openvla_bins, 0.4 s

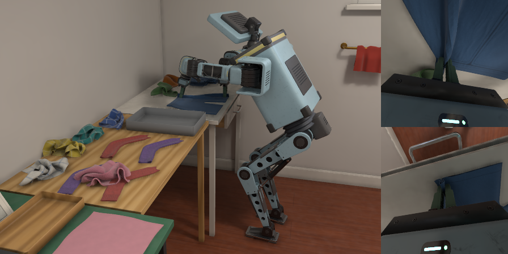R 227 -209 2476, 1 93 36, -31 35 -89, 6. L -59 -206 2473, -23 88 42, -31 34 -89, 8. Base. Camera 1489, -2 -93 -36

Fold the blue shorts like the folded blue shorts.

126 116 119 128 128 128 18 128 121 123 128 128 128 18 128 128 128
